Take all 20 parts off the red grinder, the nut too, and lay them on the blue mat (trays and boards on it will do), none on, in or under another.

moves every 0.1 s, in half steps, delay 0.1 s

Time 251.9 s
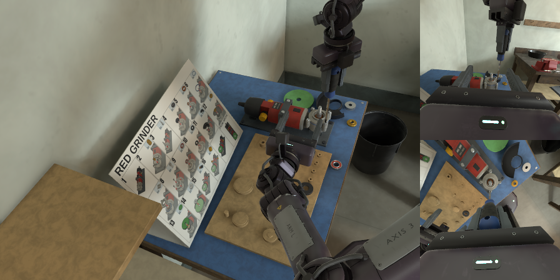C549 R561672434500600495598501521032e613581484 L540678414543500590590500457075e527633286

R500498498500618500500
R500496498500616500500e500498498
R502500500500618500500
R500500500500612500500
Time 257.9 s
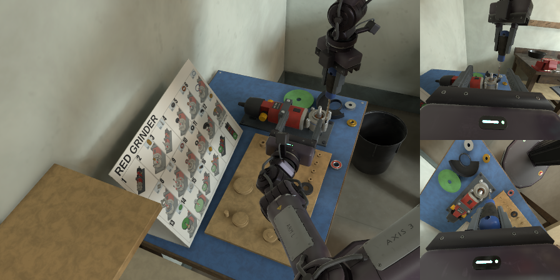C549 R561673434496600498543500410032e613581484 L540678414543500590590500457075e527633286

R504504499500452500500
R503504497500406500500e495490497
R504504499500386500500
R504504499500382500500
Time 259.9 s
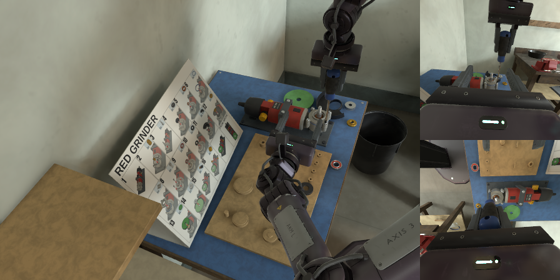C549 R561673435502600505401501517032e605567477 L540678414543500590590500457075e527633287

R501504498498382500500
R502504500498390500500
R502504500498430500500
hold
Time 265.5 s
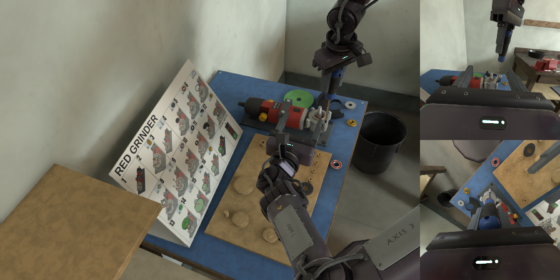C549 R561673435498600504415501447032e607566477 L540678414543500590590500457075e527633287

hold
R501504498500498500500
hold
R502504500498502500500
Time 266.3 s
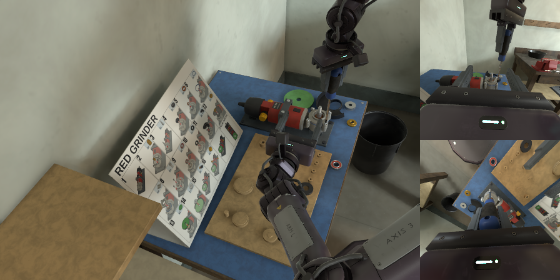C549 R561672435500600504402501481032e607567477 L540678414543500590590500457075e527633286

R504498499500614500500e495514503
R504498499500616500500
R503498497500618500500
R501498498500618500500e502516508
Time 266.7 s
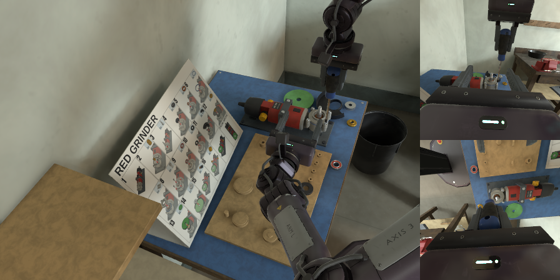C549 R561672434504600503423501564032e607570479 L540678414543500590590500457075e527633286

R502500500500616500500
R503500497500616500500
R503498497502616500500e506516509
R501498498502618500500
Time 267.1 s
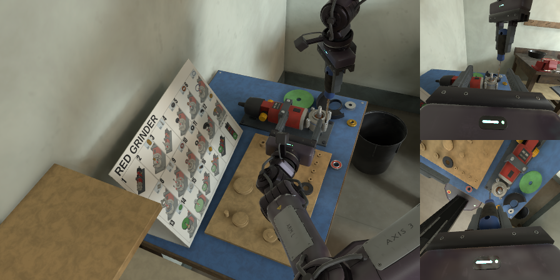C549 R561672434505600499502501600032e608574481 L540678414543500590590500457075e527633286

R501498498500618500500e510514508
R501498498500618500500
R500498498502616500500
R501500498502616500500e508514506
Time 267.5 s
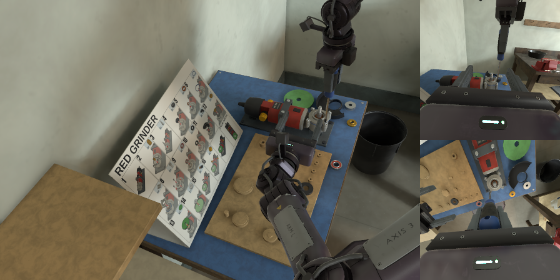C549 R561672434503600496579500561032e611578483 L540678414543500590590500457075e527633287

R501500498500618502500
R501498498500618500500
R500498500500616500500e505508505
R500498500500616500500e502498501
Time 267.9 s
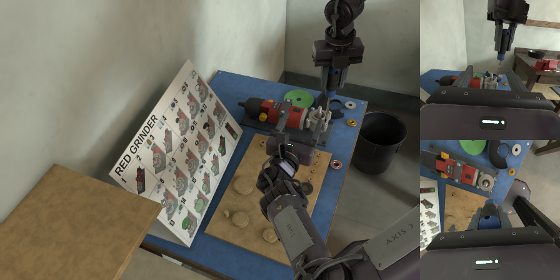C549 R561672434498600496597501477032e614581484 L540678414543500590590500457075e527633286

R500498500500618500500e497490497
R502500500500612500500
R501502498500582500500e491500496
R501506498500550500500
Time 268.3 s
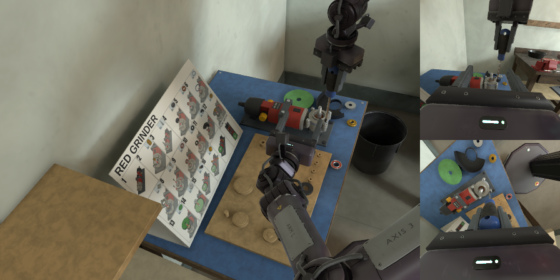C549 R561672434496600498553501415032e613580484 L540678414543500590590500457075e527633286

R500506500500524500500
R502506500500500500500
R502504500500452500500
R504504499500406500500
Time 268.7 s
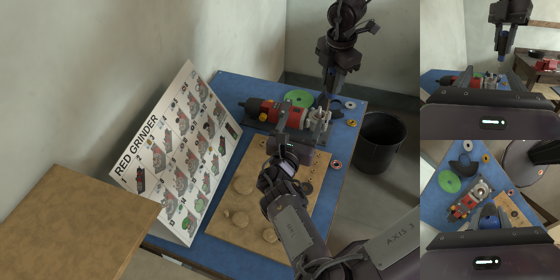C549 R561673434496600498556500417032e613580484 L540678414543500590590500457075e527633287

R504504499500386500500e495490495
R504504499500382502500
R504504499500382502500
R504504499500382502500e485486489
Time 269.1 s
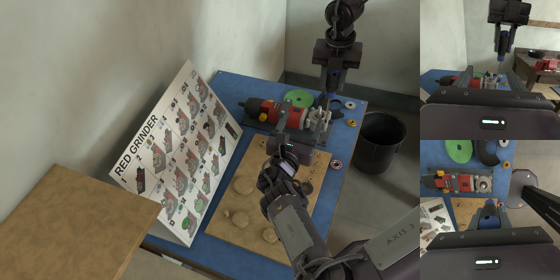C549 R561673434499600495599500489032e613578484 L540678414543500590590500457075e527633287

R502504500500382502500
R502504500500382502500
R502504500500382502500
R502504500500382502500
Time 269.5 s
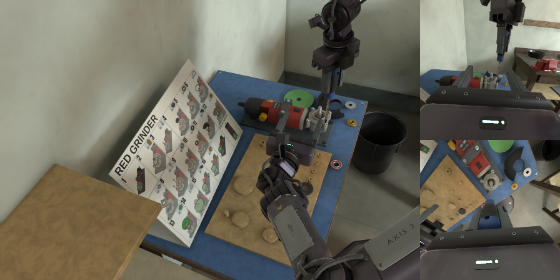C549 R561673434503600496572500570032e610575482 L540678414543500590590500457075e527633287

R502504501499382502500
R502506501499382502500
R500506500499382502500e485484489
R500504500499382502500
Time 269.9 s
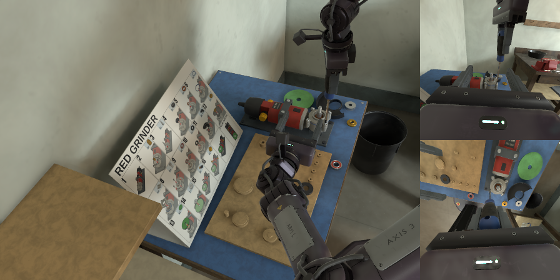C549 R562673434505600500492501600032e607572480 L540678414543500590590500457075e527633287

R500506500499382502500
R500506500498382500500e491484490
R501504498498382500500
R501504498499382502500
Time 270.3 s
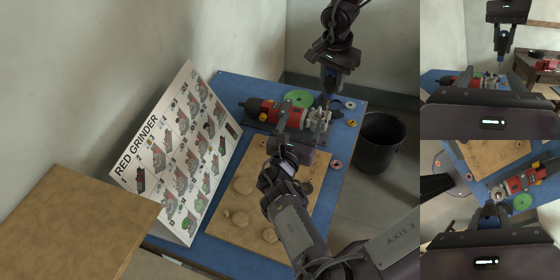C549 R561673435504600504418501557032e605568477 L540678414543500590590500457075e527633287

R501506498498382500500e501506504
R502506500498382500500e506518509
R502504500498382500500
R502504500498390500500
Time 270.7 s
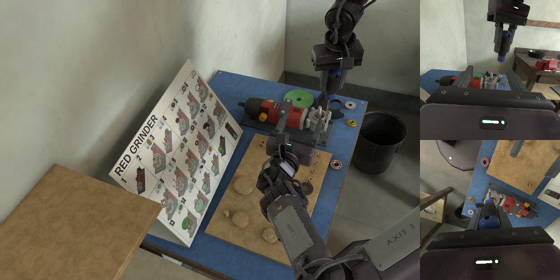C549 R561673435499600505404501473032e607568478 L540678414543500590590500457075e527634286

R501504498500430500500
hold
hold
hold
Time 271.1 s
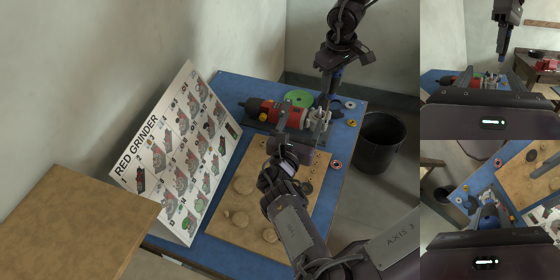C549 R561673434498600504416501445032e607567478 L540678414543500590590500457075e527633286

R504494499498504500500
R504486499498516500500
R504484499500556500500
R504488499500594500500e494504500
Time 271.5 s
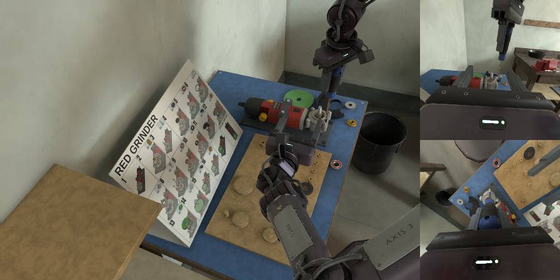C549 R561671435499600504407501464032e608567478 L540678414543500590590500457075e527633286

R502494500500612500500e492508500
R500498500500614500500
R496500501500614500500
R495500503500616500500
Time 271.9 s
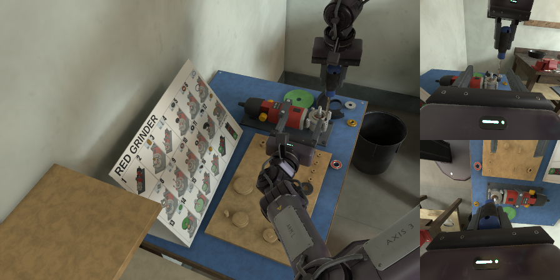C549 R560671435503600503412501547032e607570479 L540678414543500590590500457075e527633286

R491500504500616500500e494514501
R489500505500614500500e496510501
R488500503500614500500
R486500503502616500500
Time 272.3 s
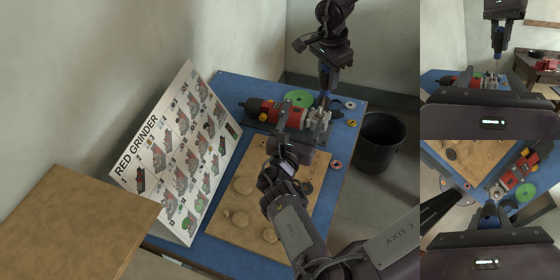C549 R558671436505600499480501598032e607574480 L540678414543500590590500457075e527633286

R485500506502614500500
R485500506500614500500e504514507
R485500506500616502500e503514505
R485500506502616501500e500502502
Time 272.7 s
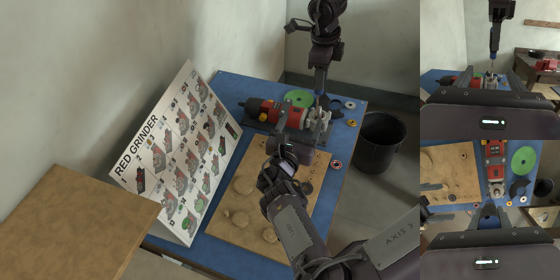C549 R554671437503600496553501585032e607577481 L540678414543500590590500457075e527633286

R487500505500614500500e497496497
R487498505500614500500e498502499
R489500505500616500500e498510500
R491500504500616500500
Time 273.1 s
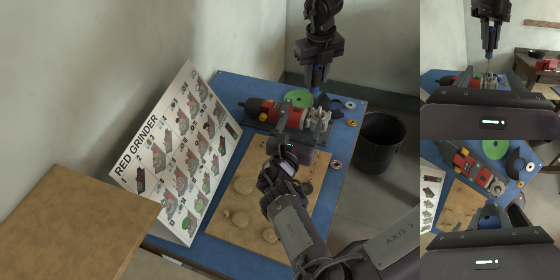C549 R551672439499600496600501502032e608578482 L540678414543500590590500457075e527633286

R492498502500614500500
R496498501500614500500e498500500
R500500500500616500500e495494497
R502498500500616500500
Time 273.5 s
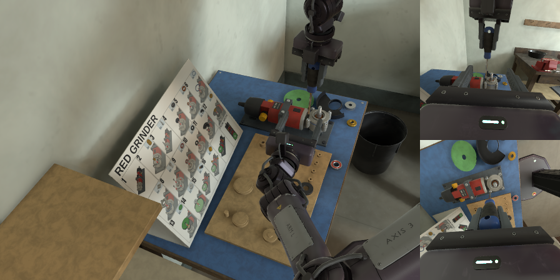C549 R549672440496600498565501424032e609579482 L540678414543500590590500457075e527633286

R502498500500614500500e490494494
R502498500500614500500e487486491
R502498500500616500500
R502498500500608500500e489508499
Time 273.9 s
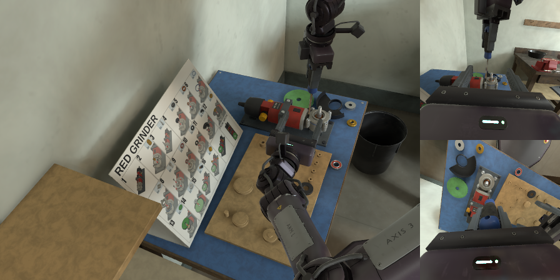C549 R549672440496600501484501401032e607579482 L540678414543500590590500457075e527633286

R502498500500568500500
hold
hold
R502498500500500500500
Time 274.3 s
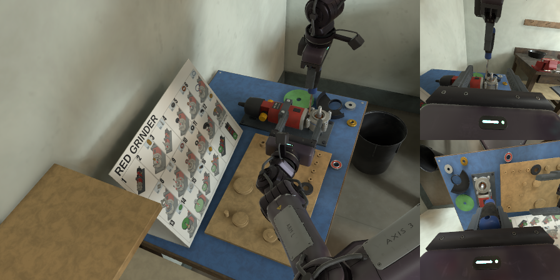C549 R549672440496600502455501410032e606579481 L540678414543500590590500457075e527633286

hold
R502502500500502500500
R504506501500504502500
R504508501
R504508499
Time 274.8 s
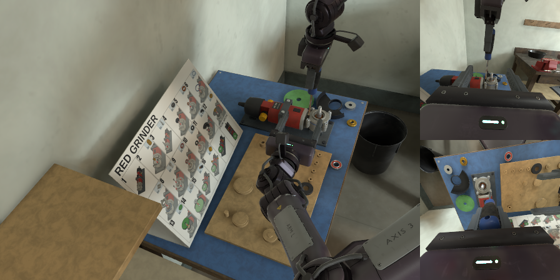C549 R549673440496600503454500411032e607580482 L540678414543500590590500457075e527633286

R501508498
R501508498500492500500
R502506500500452500500
R502506500500408500500e501490498
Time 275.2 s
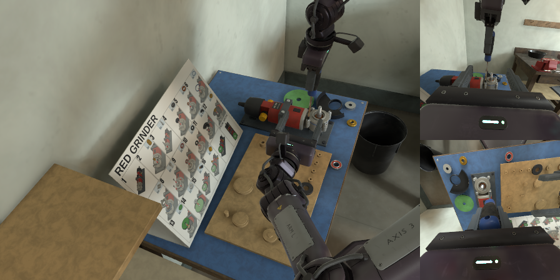C549 R549674440495600502467500405032e607580482 L540678414543500590590500457075e527633287

R502506500500388500500
R503506497500386500500
R503506497500384500500e500490498
R504504499500384500500
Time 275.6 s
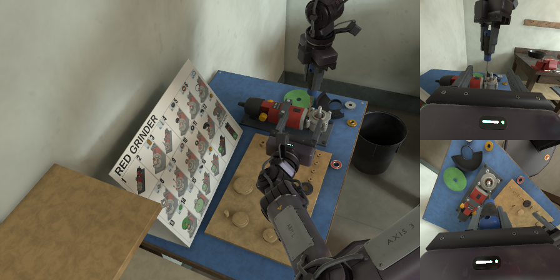C549 R549674440496600498550500413032e608577482 L540678414543500590590500457075e527633287

R504504499500386500500e492484492
R504504499500384502500
R504504499500384502500
R504504499500386500500e483484488
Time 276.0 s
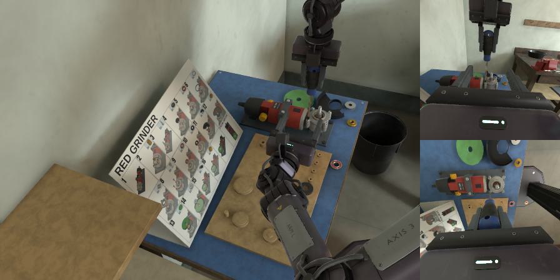C549 R550674440499600495598500482032e607574480 L540678414543500590590500457075e527633287

R504504499500386500500
R504504499500384502500e486500493
R504504499500384502500
R504504499500386502500
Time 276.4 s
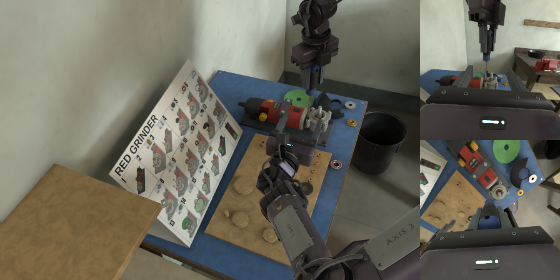C549 R550674440503600496577500564032e604572478 L540678414543500590590500457075e527633287

R504504501500386500500e483500492
R502504501500384500500
R502504501498384500500
R502504501498386500500e488502495
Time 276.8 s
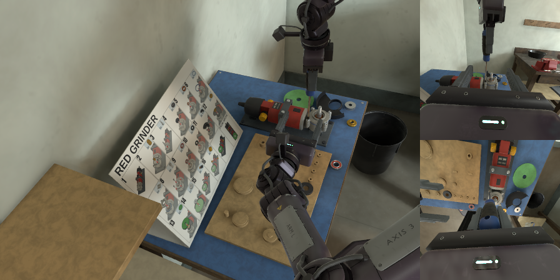C549 R550674440505600499501501600032e602570476 L540678414543500590590500457075e527633286

R502504500500384502500
R502504500500384500500
R502504501498384500500e495498495
R502504501498386500500
